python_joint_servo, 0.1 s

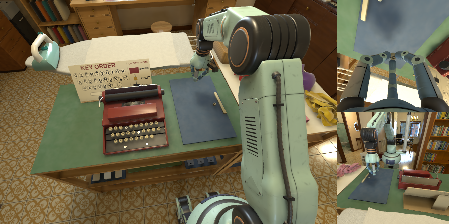R joints 3 40 71 0 60 -92, 603 -28 961, 2 -1 -100, 2 100 -1, 13, tips 0 -14 147, 12 8 147, -14 7 147. Torso joints 277. Base. Head -8 56. Camera 43 200 1515, 55 -8 -83, -14 -99 0
arm.servo_j([0.044, 0.695, 1.246, 0.000, 1.041, -1.598])
arm.gripper.move(0.013)
arm.move_thumb(0.000, -0.014, 0.147)
arm.move_index(0.012, 0.008, 0.147)
arm.move_middle(-0.014, 0.007, 0.147)
torso.move(0.277)
base.move(0.000, 0.000, 0.000)
head.move(-0.138, 0.980)

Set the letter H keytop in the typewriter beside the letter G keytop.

arm.servo_j([-0.007, 0.630, 1.368, -0.009, 0.984, -1.590])
arm.gripper.move(0.000)
arm.move_thumb(0.000, -0.012, 0.146)
arm.move_index(0.010, 0.006, 0.146)
arm.move_middle(-0.011, 0.006, 0.146)
head.move(-0.138, 0.978)
